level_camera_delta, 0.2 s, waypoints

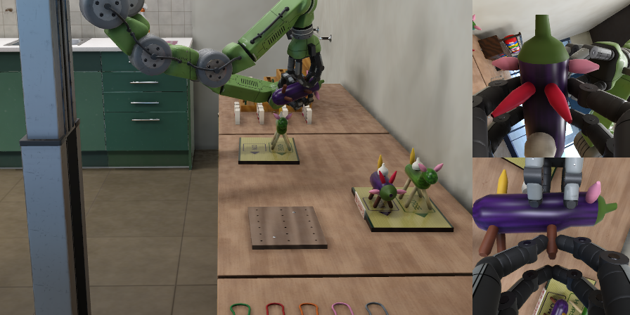R 208 332 1982, 13 94 33, 88 -26 39, 5, tips 19 -9 146, 18 12 146, -18 6 145, -18 -4 145. L 195 361 2041, 22 -28 -94, -37 -91 18, 39, tips 19 21 144, 18 -34 147, -18 -36 147, -18 23 144. Base. Camera 646, 0 27 96, 100 0 0

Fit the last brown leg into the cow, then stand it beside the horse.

R498507506500500500495t500522488i500468481m500471481r500530480 L500498499500500500485t500481491i499536488m499538488r499468484 B500500500
